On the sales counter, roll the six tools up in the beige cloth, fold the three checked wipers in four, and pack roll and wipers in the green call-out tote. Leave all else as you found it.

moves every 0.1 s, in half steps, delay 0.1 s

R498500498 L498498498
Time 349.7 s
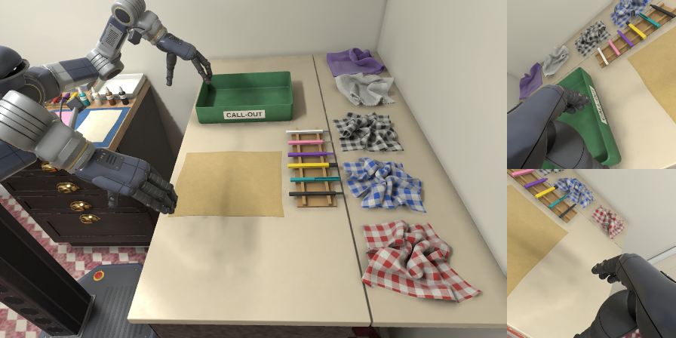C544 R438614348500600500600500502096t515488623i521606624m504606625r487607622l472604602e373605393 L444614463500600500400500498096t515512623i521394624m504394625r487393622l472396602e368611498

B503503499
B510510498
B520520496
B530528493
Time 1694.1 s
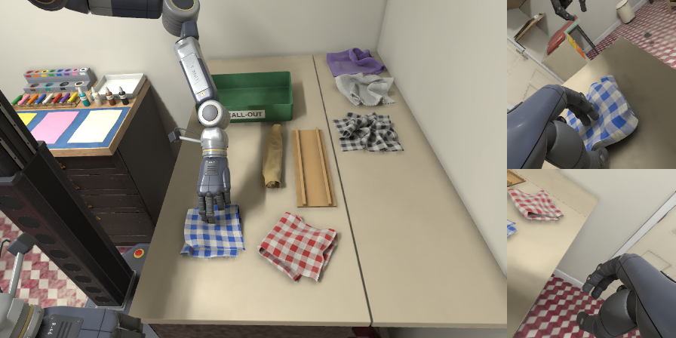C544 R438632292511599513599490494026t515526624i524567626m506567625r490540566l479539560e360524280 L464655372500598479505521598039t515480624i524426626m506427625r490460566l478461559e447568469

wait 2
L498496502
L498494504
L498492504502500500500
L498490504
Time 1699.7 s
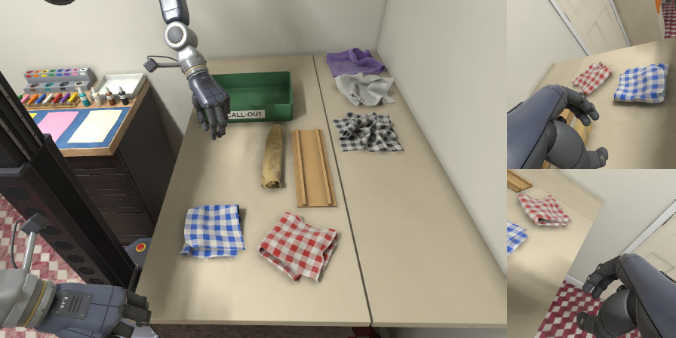C544 R439632301511599513599490494026t515526624i524567626m506567625r490540566l479539560e360524288 L464622412499598483439513578039t515480624i524426626m506427625r490460566l478461559e443517493

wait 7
Lt500501501i500498501m500502499
Lt500509502i498488502m499514491
Lt500521501i496477500m499527473
Lt500528499i494474498m499527462
Lt500524497i494479496m501514463
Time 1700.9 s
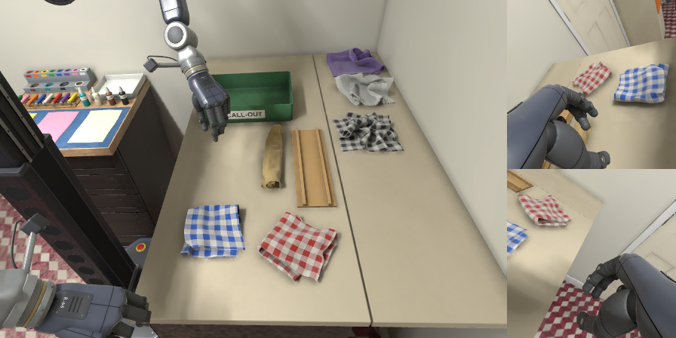C544 R439632301511599513599490494026t515526624i524567626m506567625r490540566l479539560e360524288 L464622412499598483439513578046t515488626i522415628m505441615r490460566l478461559e443517493

Li495489497
Lm501501490
Lm500501494
hold
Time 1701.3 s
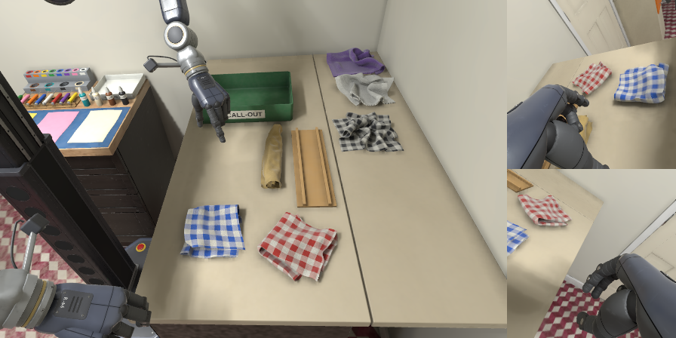C544 R439632301511599513599490494026t515526624i524567626m506567625r490540566l479539560e360524288 L464622412499598483439513578072t515512623i516395624m506455579r490460566l478461559e443517493

Lm500500497
Rt500496501i499506501m500496498
Rt500484502i497518502m499484486
Rt500471501i494530501m499479469
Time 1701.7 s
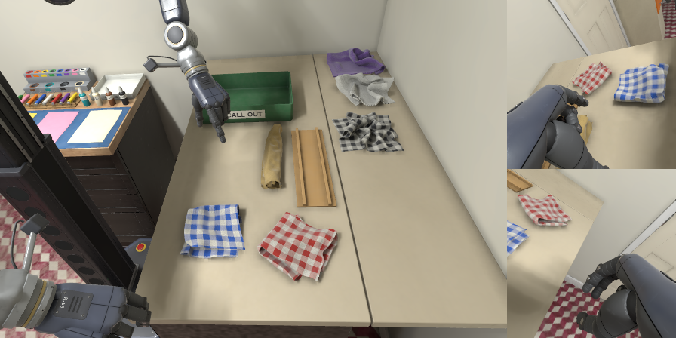C544 R439632301511599513599490494027t515526625i524568626m506567625r490540566l479539560e360524288 L464622412499598483439513578072t515513623i515394624m506456574r490460566l478461559e443517493

Rt500468498i495529498m500481458
Rt500475497i494521496m501492464
Rm501497483
Rm501499494
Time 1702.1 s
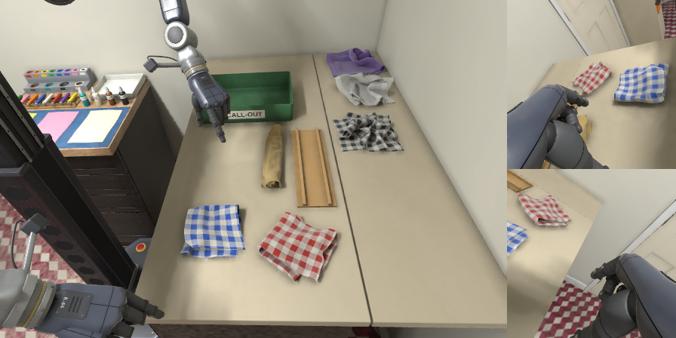C544 R439632301511599513599490494063t515493625i518599626m506543583r490540566l479539560e360524288 L464622412499598483439513578072t515513623i515394624m506456574r490460566l478461559e443517493

Rm500500497
hold
hold
hold
